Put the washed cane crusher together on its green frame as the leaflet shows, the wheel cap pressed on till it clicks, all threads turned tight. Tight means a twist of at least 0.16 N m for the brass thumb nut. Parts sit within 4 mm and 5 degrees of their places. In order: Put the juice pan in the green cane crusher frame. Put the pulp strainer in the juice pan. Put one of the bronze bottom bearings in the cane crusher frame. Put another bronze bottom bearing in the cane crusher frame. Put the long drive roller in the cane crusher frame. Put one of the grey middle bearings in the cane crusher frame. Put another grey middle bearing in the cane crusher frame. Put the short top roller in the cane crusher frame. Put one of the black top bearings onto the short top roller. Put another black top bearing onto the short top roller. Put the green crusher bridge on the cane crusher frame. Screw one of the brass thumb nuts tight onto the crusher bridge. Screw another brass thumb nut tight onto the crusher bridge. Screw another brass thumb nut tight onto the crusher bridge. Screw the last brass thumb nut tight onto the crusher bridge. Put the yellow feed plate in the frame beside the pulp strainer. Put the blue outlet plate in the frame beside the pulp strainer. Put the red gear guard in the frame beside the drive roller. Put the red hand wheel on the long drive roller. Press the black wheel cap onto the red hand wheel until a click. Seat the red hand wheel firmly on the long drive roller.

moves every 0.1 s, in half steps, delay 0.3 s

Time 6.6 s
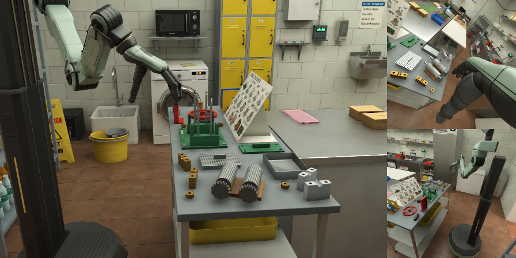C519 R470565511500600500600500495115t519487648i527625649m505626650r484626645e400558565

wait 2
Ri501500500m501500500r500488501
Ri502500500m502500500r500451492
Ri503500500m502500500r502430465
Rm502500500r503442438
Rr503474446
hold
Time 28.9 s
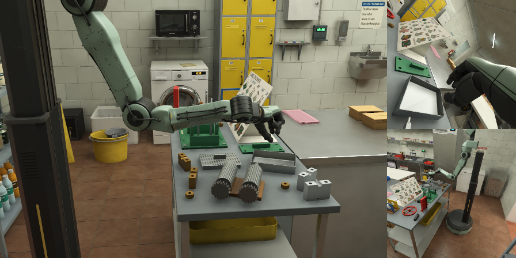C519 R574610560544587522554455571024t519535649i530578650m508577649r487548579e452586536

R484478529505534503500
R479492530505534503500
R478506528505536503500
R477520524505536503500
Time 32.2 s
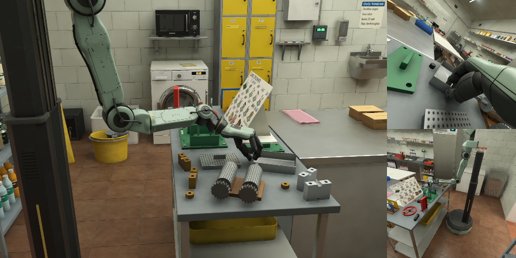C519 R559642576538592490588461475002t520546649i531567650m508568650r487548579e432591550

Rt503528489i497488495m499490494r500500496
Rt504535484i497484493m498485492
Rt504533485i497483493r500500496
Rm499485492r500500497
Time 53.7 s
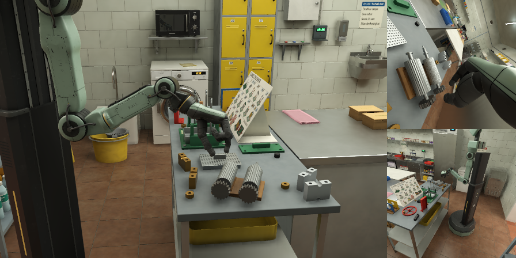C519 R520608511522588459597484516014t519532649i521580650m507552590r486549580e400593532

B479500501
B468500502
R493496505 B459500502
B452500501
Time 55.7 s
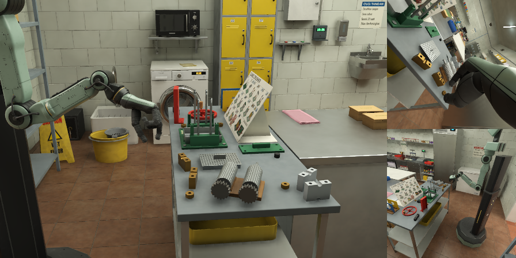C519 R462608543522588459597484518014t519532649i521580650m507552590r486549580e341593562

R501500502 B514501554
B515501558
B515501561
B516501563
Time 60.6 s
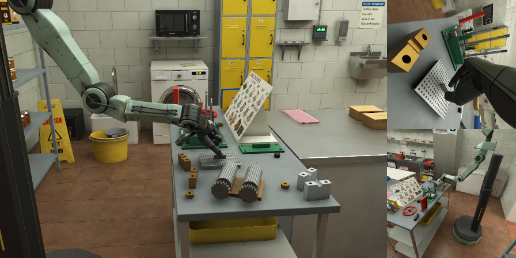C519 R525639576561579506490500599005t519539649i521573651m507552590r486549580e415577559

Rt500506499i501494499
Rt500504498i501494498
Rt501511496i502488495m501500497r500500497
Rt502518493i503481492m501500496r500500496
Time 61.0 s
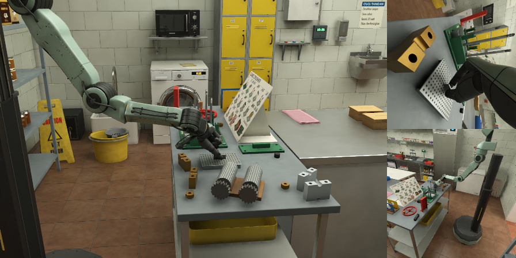C519 R525641576561579506490500599000t519545649i522566651m507552590r486549580e415577558

Rt502520492i504480491
Ri504481492m500500496r500500497
Ri503481492m500500496r500500497
Rt498520492m500500496r500500497
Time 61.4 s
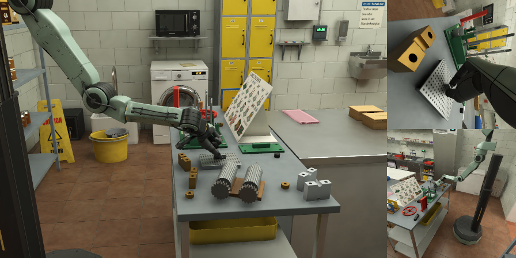C519 R525641576561579506490500599000t520547648i522564650m508552587r487549577e415577558

R498504500m500500496r500501497
R500490500m500500496r500501497
R500472500
R500446502500500500500m500500497r500501497
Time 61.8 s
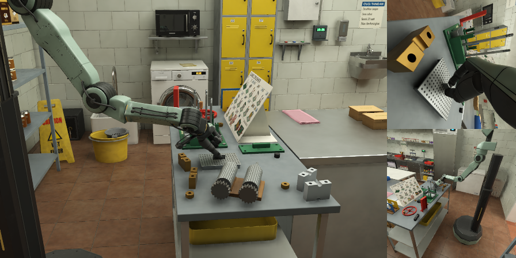C519 R525640576561579506490500600000t522546648i526563650m508553582r487549573e415577558

R499426506t501516494i500484493m500501497r500501497
R502410513502502500500t502514495i499486494
R503400519504502501500t503516495i499484494m500501499r500501498
R505396527506500501500t504518494i501482493
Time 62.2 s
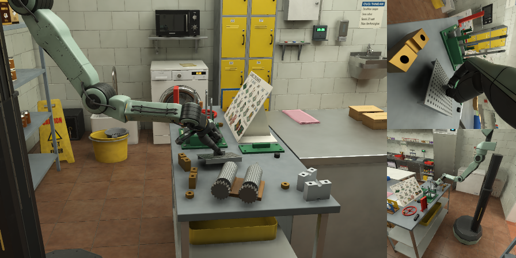C519 R525632576561579506490500600000t519548648i526564650m508553577r486550569e413578559

R506398536506500501500t505519493i503481492
R507400544506502499500
R506402550506502499500
R505404554508502501500
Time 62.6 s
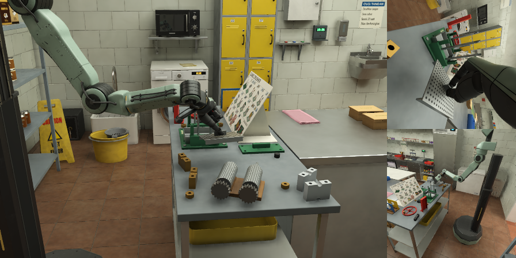C519 R526611581561579508491497600000t519547648i524564650m508554576r486551567e415577560

R505408556508502501500
R502412559506502501500
R499416565506502499500
R494422572508502499500
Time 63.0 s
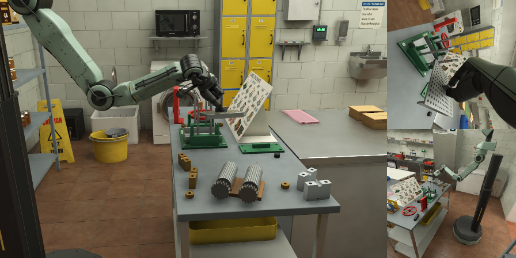C519 R527592590561579510493493600000t519548648i525564650m508554576r486552567e418575563

R487430579508502501500
R475448587506502501500
R464464591506502501500
R452482591506502501500t506519493
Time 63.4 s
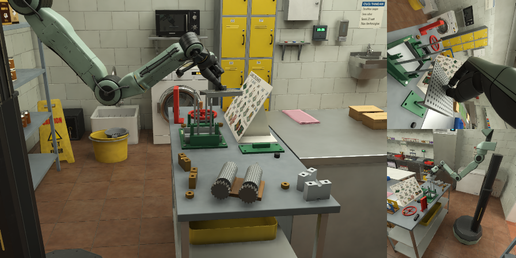C519 R526571607560579513495487599000t519548648i525564650m508554576r486552567e424571570

R443502586506502499500
R443532575506502499500
R451556561506500501500
R469582537504500501500
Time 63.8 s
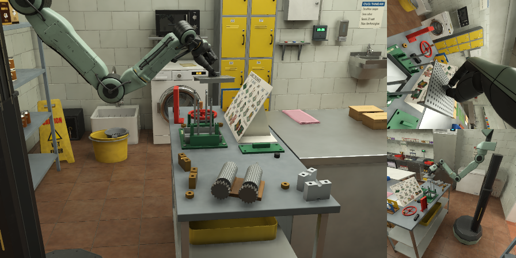C519 R519565624560579515497484599000t519548648i525564650m508554576r486552567e421572577

R487600516
R497608504
R500606500
R498592498
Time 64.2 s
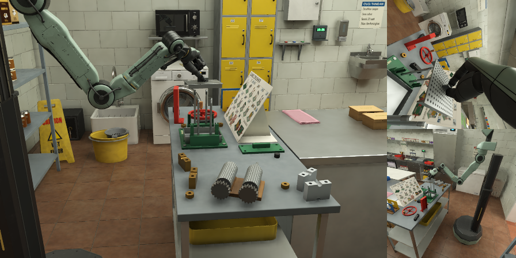C519 R509577638560578516498481598000t520547648i525564650m508554576r486552567e409580581

R498578498
R500560498
R498546498
R500530498t507519493
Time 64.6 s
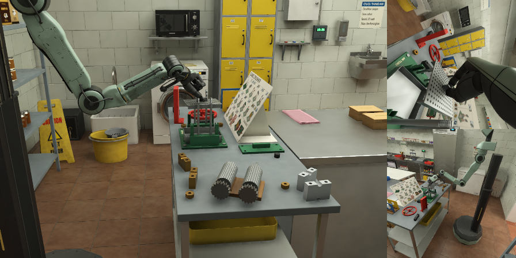C519 R509601639560578517498480598000t520547648i525564650m508554576r486552567e399585579

R500518500
R500508500
hold
hold
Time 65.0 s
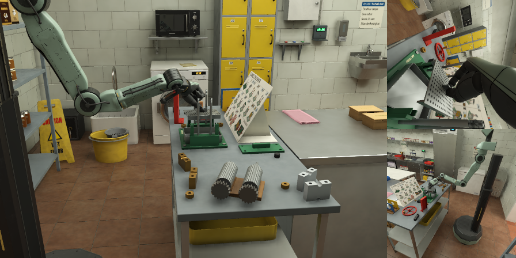C519 R509610638560578517498480598000t520547648i525564650m508554576r486552567e397586578

hold
R500512500504508503500
R502528500508516503500
R500540500506512501500
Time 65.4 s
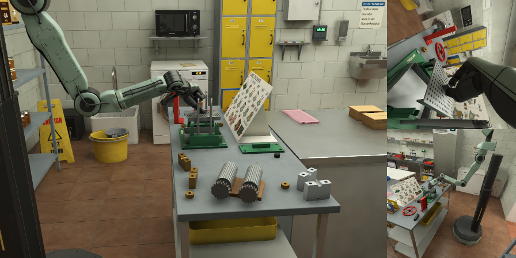C519 R509611638560578517498480598000t520547648i525564650m508554576r486552567e397586578

R498544500
R498548500
R500550500
R500548500
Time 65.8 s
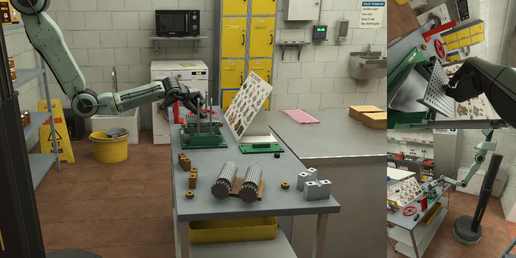C519 R509619638560579515506477597000t520547648i525564650m508554576r486552567e394587578

R498546500t508519493
R498542500
R498536500
R500526500
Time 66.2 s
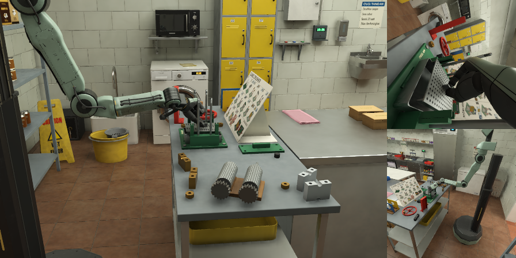C519 R509630638560578515506477597000t521547648i525564650m508554576r486552567e394587578

R500518500
hold
R498504500
hold
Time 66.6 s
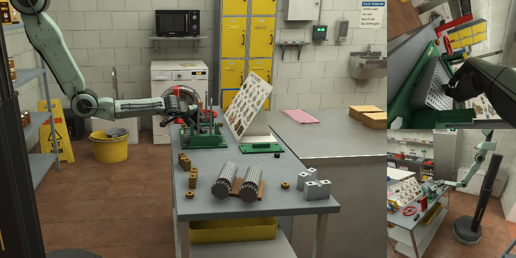C519 R509636638560578515506477597000t521548648i525564650m508554576r486552567e394587578

hold
R498498500
R496494499
R490492496500498500500
R485494495500496500500
R489498496500496500500
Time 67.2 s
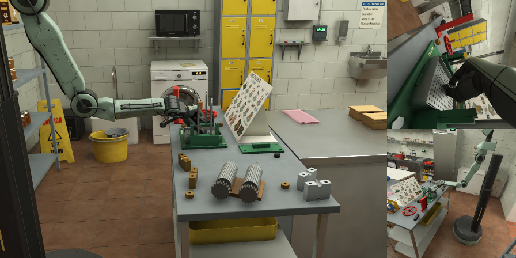C519 R509636638560578515506477597000t521548648i525564650m508554576r486552567e394587578

R490504498
R492506499
R490506498
R490504498t509519492i501480491
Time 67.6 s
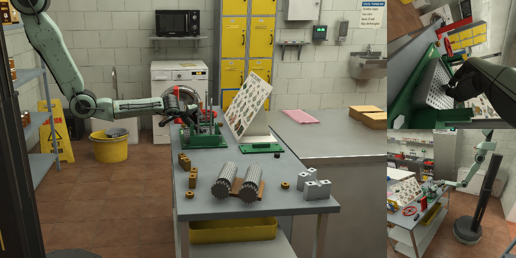C519 R508635638561578516504477597000t521548648i525564650m508554576r486552567e393588577

hold
Ri503481492
hold
hold
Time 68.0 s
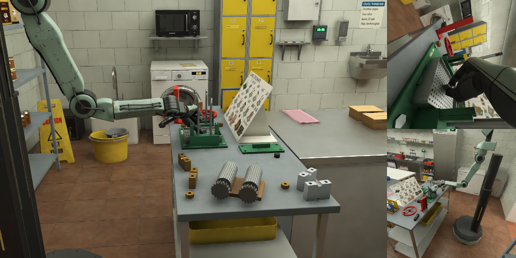C519 R508636638560578516504477597000t519548648i522565650m508554576r486552567e393588577

R494496499
R498494500
R502494500496500501500
R504498501492502501500
R504500501
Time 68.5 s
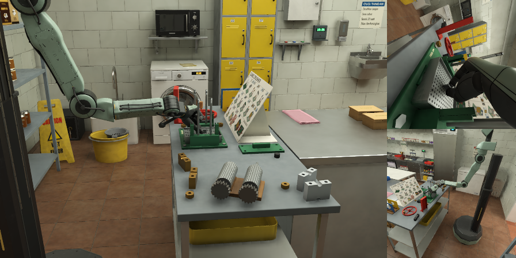C519 R508636638560578516504477597000t520548648i523565650m508554576r486552567e393587577

R502502502
R500504500
R498506500
hold
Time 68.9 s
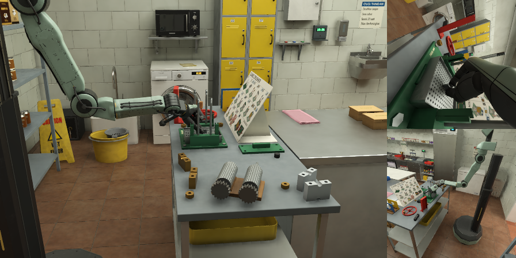C519 R509636638560579513504481598000t521548648i523564650m508554576r486552567e394587578

hold
hold
R498496500
R498492500
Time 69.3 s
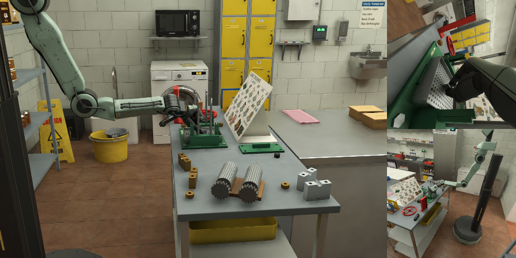C519 R508637638560579513504481598000t521548648i523565650m508554576r486552567e394587578

R502492500500498500500
R504494499500496502500
R504498499
R502502500
R500504500
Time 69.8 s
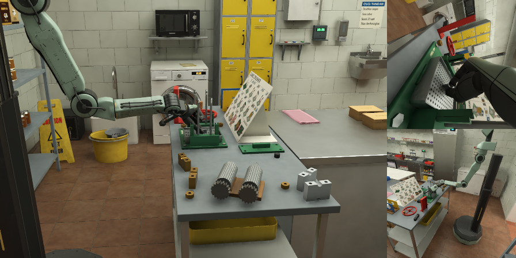C519 R509636638560579513503481598000t521548648i523564650m508554576r486552567e395587578

R500504500
Rt508518493
R500502500
hold
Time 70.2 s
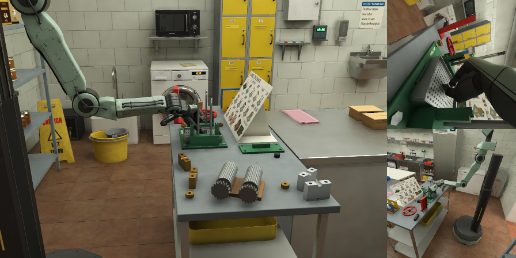C519 R509636638559579514503481598000t521548648i523565650m508554576r486552567e395587578

hold
R500502500500500500500t506514495i502485494
R500500500t502505499i500495499
Rt500499500i500501500
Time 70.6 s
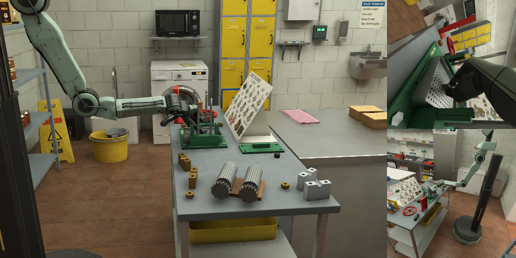C519 R509637638559579513503481598000t520547648i523565651m508554576r486552567e395587578

hold
Rt501499500
Rt501499500i500501500
Rt501497500i500503500
Rt501492500i499508499m500500502r500499504
Rt500489500m500500505r500498506
Rt500489501i498505500m500499505r500499507
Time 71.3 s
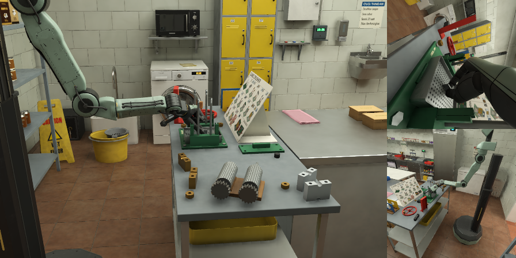C519 R509636638559579514503481598000t520546648i523567651m508554576r486552567e395587578

Rt500491501m500499508r500499507
Rm500500505r500499506
Rt501495501m500502504r500499504
R500502498m500500503r500499502
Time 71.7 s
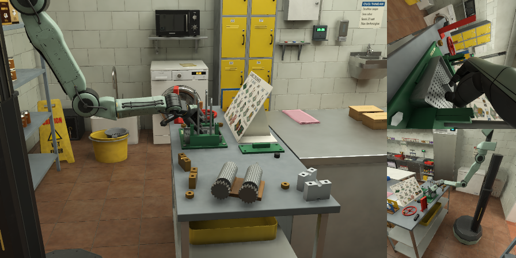C519 R509636638559579514503481598009t519536648i521575650m508553582r486550575e395587578

R498500498m499500503
R492492497t502498501r500500501
R483480495t502499501m500500502
R472464495t500503500
